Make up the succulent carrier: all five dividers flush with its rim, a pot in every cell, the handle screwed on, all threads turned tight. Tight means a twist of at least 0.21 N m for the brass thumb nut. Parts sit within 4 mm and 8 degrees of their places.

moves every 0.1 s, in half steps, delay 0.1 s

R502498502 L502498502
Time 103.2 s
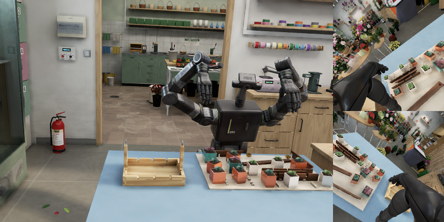C514 R557582635500600500510500401096t515488623i521606624m504606625r487607622l472604602e510590691 L651581609500600500489500599096t515512623i521394624m504394625r487393622l472396602e697575680

R501492504 L501494504
R501482506e503494492 L501482506e495498493
R503468508498500500500e503484490 L501468508498500500500e493492493
R503458508e503472494 L503456510e491480495
R503452508e504464497 L503452508498500500500e486472498
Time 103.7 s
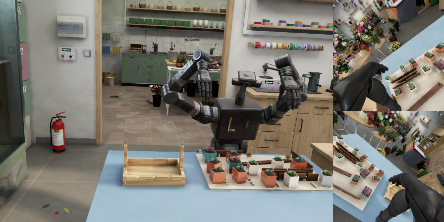C514 R557578636501600500510500401096t515488623i521606624m504606625r487607622l472604602e511588690 L651577610500600499489501599096t515512623i521394624m504394625r487393622l472396602e696574679

R501442506e508454499 L503442504e477464503
R502442502e510452497 L502440502e471462506
R502444500498500502500e510452501 L502444502e473460509
R504454501e505458505 L502454502e481462508
R502456502e503460504 L504460501e485464508
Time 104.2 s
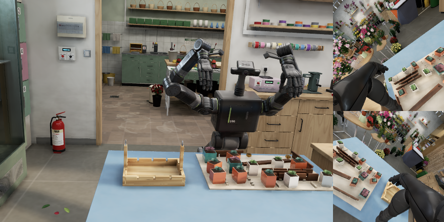C514 R556564636500600499510499401096t515488623i521606624m504606625r487607622l472604602e513576690 L651562611500600499489501599096t515512623i521394624m504394625r487393622l472396602e691565681

R504458503500500500500e503460504 L502460500e485464508
R504456501e503458504 L502456502e483462508
R502454500e503456504 L502454502e481460510
R502456502e503458506 L502456500e483460510
R502458502e503458504 L502458500e483460508
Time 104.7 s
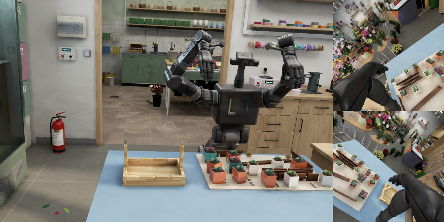C514 R557553636500600499510499401096t515488623i521606624m504606625r487607622l472604602e514565691 L651552611500600499489501599096t515512623i521394624m504394625r487393622l472396602e687555683

R502456500e503456504 L502458500e483460508
R502454500e506456503 L504456501e483460508
R504456501e504458503 L504460501e483460508
R504456501502500500500e506460501 L502456500500500500500e479458509
R502456500e504458501 L502458500e481458508
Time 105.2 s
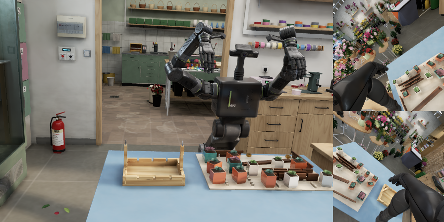C514 R557542636500600499510499401096t515488623i521606624m504606625r487607622l472604602e515554692 L651541610500600499489501599096t515512623i521394624m504394625r487393622l472396602e682544685

R502456500e504458501 L502456502e481458508
R502458500e502460500 L504458501e481460508
R504462501e502464500 L504462501500500500500e483464506
R504468501e498470500 L502470500e492472499
R504478501e496480497 L502480500e499484494
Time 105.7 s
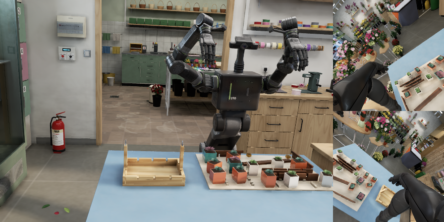C514 R557532635500600500510500401096t515488623i521606624m504606625r487607622l472604602e516544692 L651531610500600500489501599096t515512623i521394624m504394625r487393622l472396602e678534687

Le499496494
L504498503502500500500
L503498504
R501494504
hold
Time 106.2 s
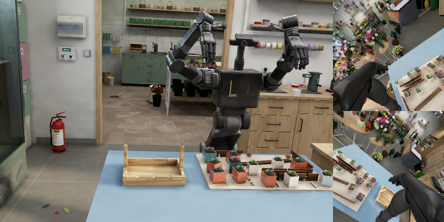C514 R557531635500600500510500401096t515488623i521606624m504606625r487607622l472604602e516541692 L651530609500600501490499599096t515512623i521394624m504394625r487393622l472396602e677532686

hold
R492506511e487504510
R481516520e470508528
R468528532e454514546
R458536541e449524552
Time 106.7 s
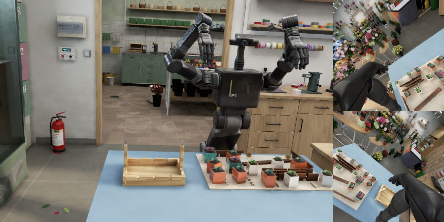C514 R554533637500600500510500401096t515488623i521606624m504606625r487607622l472604602e513542695 L651530609500600501490500599096t515512623i521394624m504394625r487393622l472396602e677532686

R451544548
R445552551
R445554553
R443554553
R443552553
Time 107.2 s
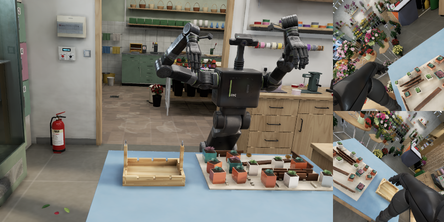C514 R540546649500600500510500401096t515488623i521606624m504606625r487607622l472604602e499552709 L651530609500600500490500599096t515512623i521394624m504394625r487393622l472396602e678532686

R445550551
R451546548
R458540541
R470530532
R479520521
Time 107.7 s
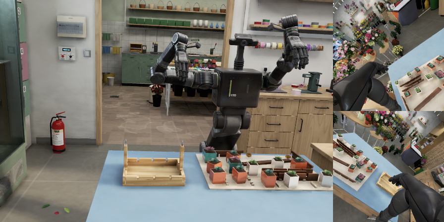C514 R526559660500600500510500401096t515488623i521606624m504606625r487607622l472604602e491565725 L651530610500600500490500599096t515512623i521394624m504394625r487393622l472396602e678532686

R491508511
hold
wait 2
R502496502
R501494504
R503494504
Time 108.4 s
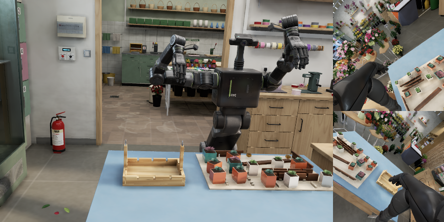C514 R524561661500600500510500401096t515488623i521606624m504606625r487607622l472604602e489568729 L651530609500600500490500599096t515512623i521394624m504394625r487393622l472396602e678532686

hold
R504496503
hold
hold
hold
B502497497
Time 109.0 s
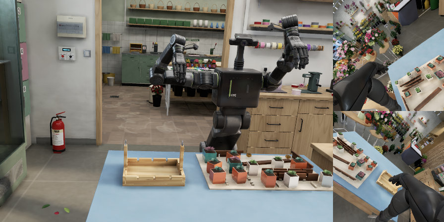C514 R524561662500600500510500401096t515488623i521606624m504606625r487607622l472604602e489568729 L651530609500600500490500599096t515512623i521394624m504394625r487393622l472396602e678532686

B505490490
B509482482
B513474474
B516466467
B519460461
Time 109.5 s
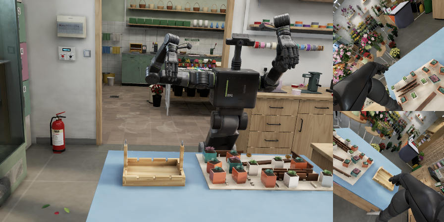C514 R511560663500600500504500400096t515488623i521606624m504606625r487607622l472604602e481568732 L634530603500600500496500600096t515512623i521394624m504394625r487393622l472396602e667532679

B522454455
B523451451
B525447447
B526444444
B526443443
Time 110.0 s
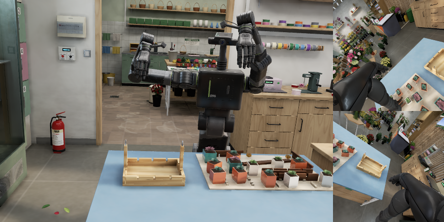C514 R469560671500600500486500401096t515488623i521606624m504606625r487607622l472604602e455568744 L579530590500600500514500599096t515512623i521394624m504394625r487393622l472396602e628532659

B526442443
B526443445
B524448449
B523451452
B521457456
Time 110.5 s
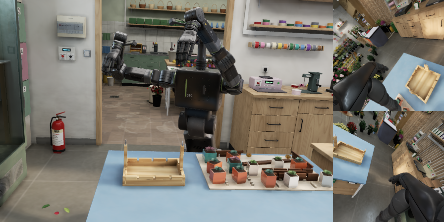C514 R425561690501600500465500406096t515488623i521606624m504606625r487607622l472604602e426568764 L515530587501600500535499594096t515512623i521394624m504394625r487393622l472396602e578532645

B518463462
B515469469
B512475476
B508484483
B504492492
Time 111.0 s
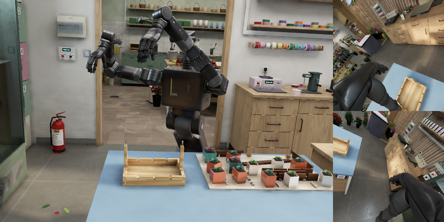C514 R402561705500600500454500411096t515488623i521606624m504606625r487607622l472604602e411568780 L478530592501600500546499589096t515512623i521394624m504394625r487393622l472396602e546532641

L510498499500500502500
L512498500
hold
hold
hold
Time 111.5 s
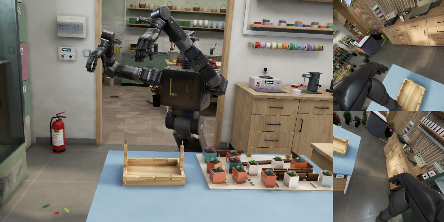C514 R402560706500600500453500412096t515488623i521606624m504606625r487607622l472604602e409568781 L478530592500600500547500589096t515512623i521394624m504394625r487393622l472396602e542532641

hold
hold
hold
hold
hold
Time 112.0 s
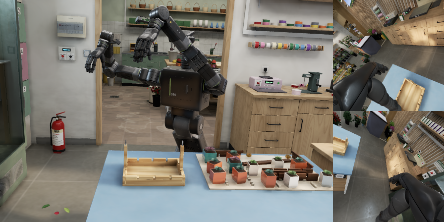C514 R401561706500600500453500412096t515488623i521606624m504606625r487607622l472604602e409568782 L477530593500600500547500588096t515512623i521394624m504394625r487393622l472396602e542532641

hold
hold
Li501500500r500511501l500502501
Li502500500m501500500r500542494l502524507
Lm502500500r502564467l506554496
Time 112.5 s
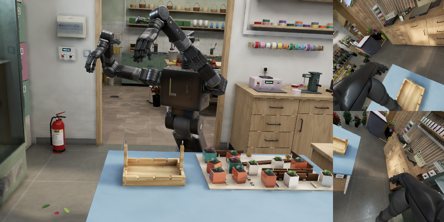C514 R401561706500600500453500412096t515488623i521606624m504606625r487607622l472604602e409568782 L477530593500600500547500588096t515512623i522395624m504394625r487400622l472397603e542532641

Li502500500r503552448l507562468
Lr502523454l504539454
Lr501503475l502512463
Ll500499483
hold
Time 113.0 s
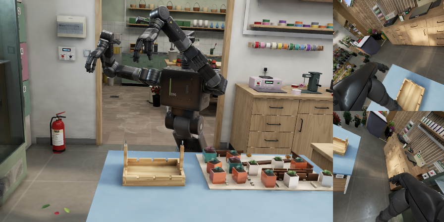C514 R401561706500600500453500412096t515488623i521606624m504606625r487607622l472604602e409568782 L477530593500600500547500588096t515512623i524395624m506394625r490459568l478461563e542532641

Lr500500499
Lr500500499l501500499e508488503
Le514482504
Le516480504
Le511482506
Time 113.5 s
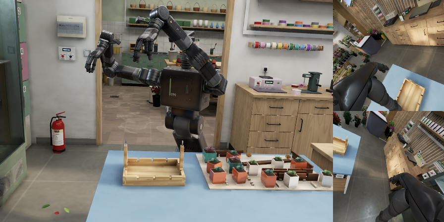C514 R401561706500600500453500412096t515488623i521606624m504606625r487607622l472604602e409568782 L477530593500600500547500588096t515512623i524395624m506394625r490460566l479461560e544530641

Le511482508
Le511482509
Le511480509
Le509480511
Le507482511
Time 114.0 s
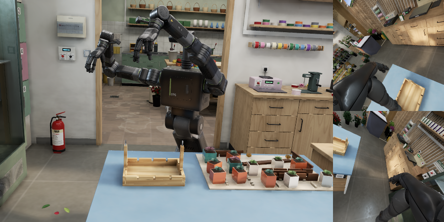C514 R401560706500600500453500412096t515488623i521606624m504606625r487607622l472604602e409568782 L477530593500600500547500588096t515512623i524395624m506394625r490460566l479461560e547526643

Le504482513
Le504482515
hold
Le501490510
hold
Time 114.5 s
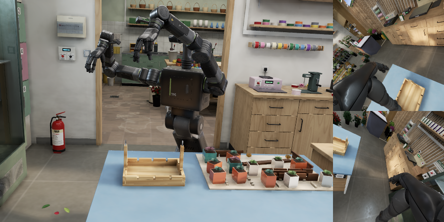C514 R401561706500600500453500412096t515488623i521606624m504606625r487607622l472604602e409568782 L477530593500600500547500588096t515512623i524395624m506394625r490460566l479461560e549521645

hold
hold
L519508494t500496501i500507501m500504500
L540520489t500491501i500512501m500509500
L567534481t500489501i500514501m500512500
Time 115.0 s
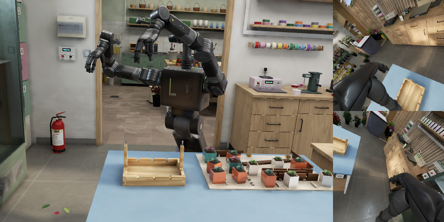C514 R400561707500600500453500412096t515488623i521606624m504606625r487607622l472604602e409568782 L478531592500600500547500588096t515510624i524399625m506396625r490460566l479461560e551520645

L586544477502498500500t500487500i500512500m500512500
L596552474t500488500i500511500m500512500e614510458
L596554474t500487500i500511500m500512500e609514468
L594554476500498500500t500486500i500511500m500512500e604520475
L596556476t500488500i500512500m500512500e600528479
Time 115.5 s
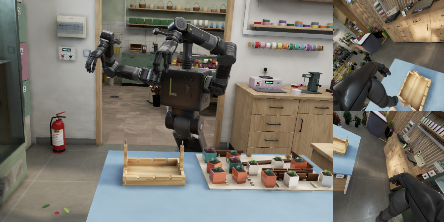C514 R401560706500600500453500412096t515488623i521606624m504606625r487607622l472604602e409568782 L500543586500600500546500589059t515491624i524418626m506415625r490460566l479461560e579522635

L598556474502498498500t500490500i500512500m500512500e597532484
L600556473502496498500t500491500i500513500m500512500
L598556474t500491500m500512500
L598558474502496500500t500490500i500506500m500510500
L598556476502496500500t500491500i500504500m500505500e582542505
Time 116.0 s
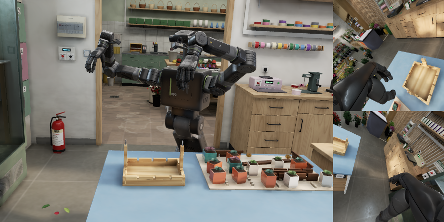C514 R401560706500600500453500412096t515488623i521606624m504606625r487607622l472604602e409568782 L525558581500600501543499590025t515475624i524436626m506434626r490460566l479461560e604531631

L600556479502496498500t500496500m500503500e579542510
L597554480502496498500t500500499e577544514
L597556480502494498500t500495499i499503499m500504499r500500499l500500499e573548516
L597556480502494498500t500498500i500500499m501501500r500500499e568548519
L599558481502492498500i500499500r499500500e566548523
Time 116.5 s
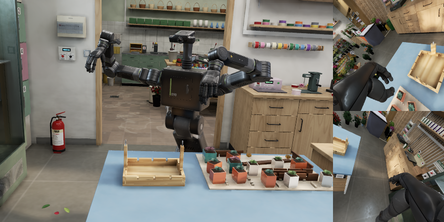C514 R401560707500600500453500412096t515488623i521606624m504606625r487607622l472604602e409568782 L550573576501600503539497592013t515468624i523440625m506440625r490460566l479461559e624542634

L597556482502492498500m500499500r500500501
L599556485502490498500
L599556487504490499500
L598556489504490499500
L600556489504488499500l500500501
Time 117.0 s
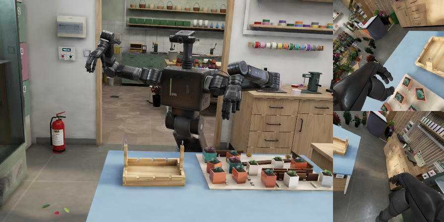C514 R401560706500600500453500412096t515488623i521606624m504606625r487607622l472604602e409568782 L575588573501600505532494595014t515468624i524438626m506439625r490460566l479461559e640556641

L598558491504486499500
L598556491504486497500
L598556493506486497500
L597556497506484499500
L599556499504484499500
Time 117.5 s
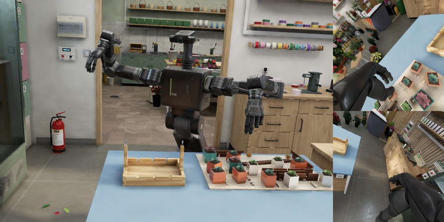C514 R401560707500600500453500412096t515488623i521606624m504606625r487607622l472604602e409568782 L600602571502599510520490597014t515467624i524438626m506439625r490460567l479461560e650568650

L599556499504484499500
L599556501506484499500
L599556501506484499500
L596556503504486499500e514532532
L596556503504488499500e512530528
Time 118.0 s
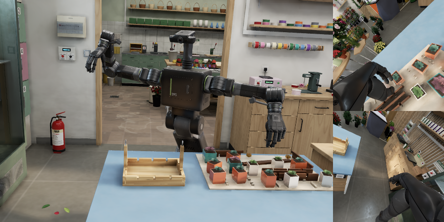C514 R401560707500600500453500412096t515488623i521606624m504606625r487607622l472604602e409568782 L626617572500599515506485599014t515467624i524438626m506439625r490460567l479461560e656577660

L596554503504488499500e509528523
L596554503504490499500e508518519
L598558503502490498500
L595560502502492498500
L587560501502492498500
